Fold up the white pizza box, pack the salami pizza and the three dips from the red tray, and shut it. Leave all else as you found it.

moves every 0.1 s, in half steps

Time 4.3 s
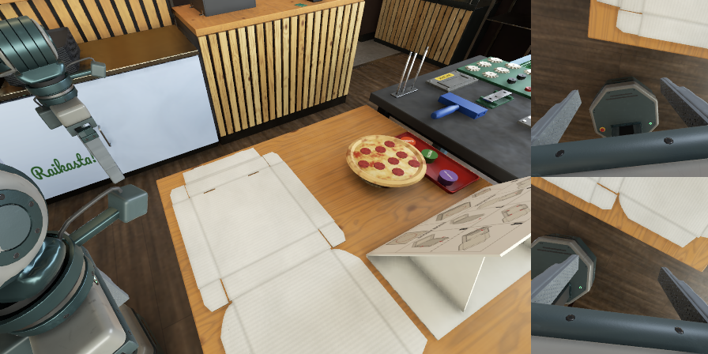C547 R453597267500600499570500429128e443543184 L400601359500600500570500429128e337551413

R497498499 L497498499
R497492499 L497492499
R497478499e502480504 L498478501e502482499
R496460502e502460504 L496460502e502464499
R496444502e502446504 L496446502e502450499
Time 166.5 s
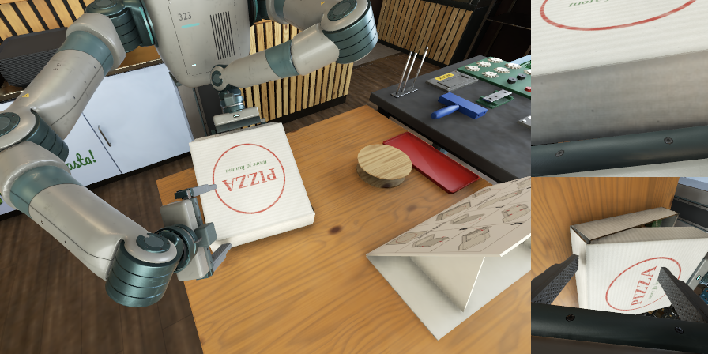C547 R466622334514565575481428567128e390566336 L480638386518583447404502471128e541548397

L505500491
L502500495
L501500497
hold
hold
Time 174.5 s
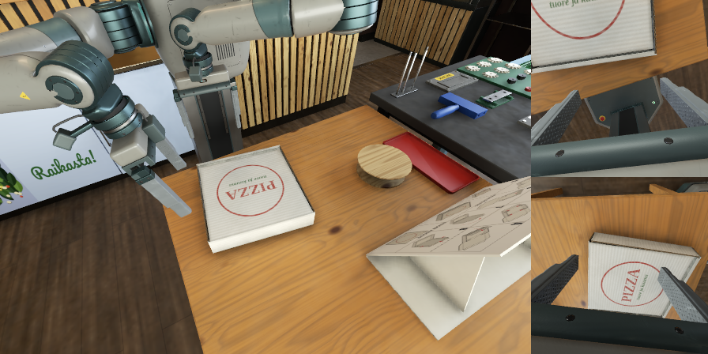C547 R450603339525597507472500596128e349544345 L456611404501600498404500472127e540535398

L467452540493500499500e454452494
L478466529
L489482515497500499500
hold
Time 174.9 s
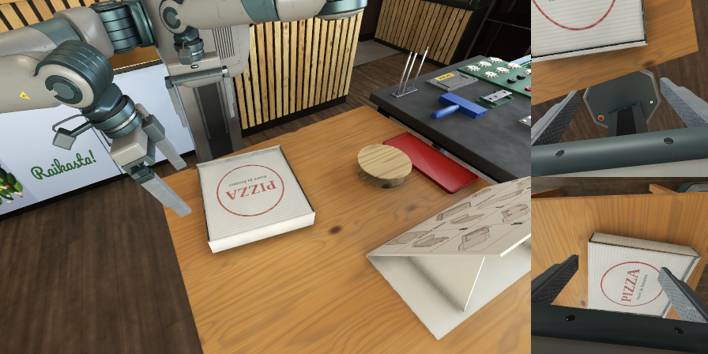C547 R450603340525597507472500596128e349544345 L452606408502600495404500472127e534528397

hold
hold
hold
hold
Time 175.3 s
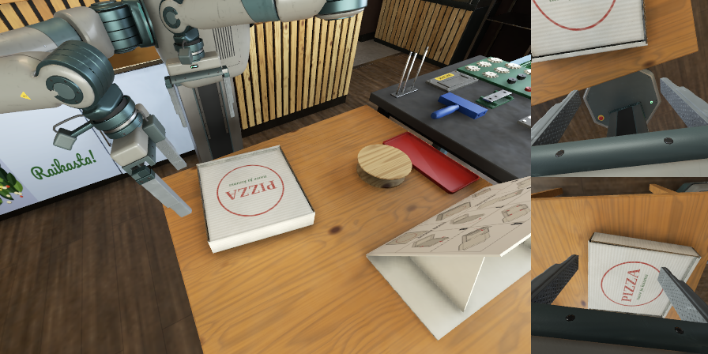C547 R450603339525597507472500596128e350544345 L452606408502600495404500472127e533528397

hold
hold
hold
hold
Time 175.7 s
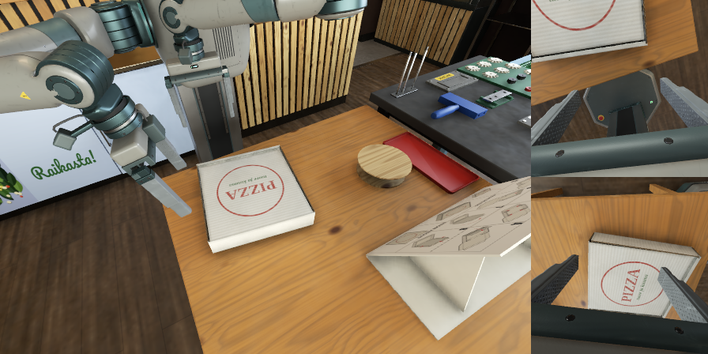C547 R450603339525597507472500596128e349544345 L452606408502600495404500472127e533528397

done
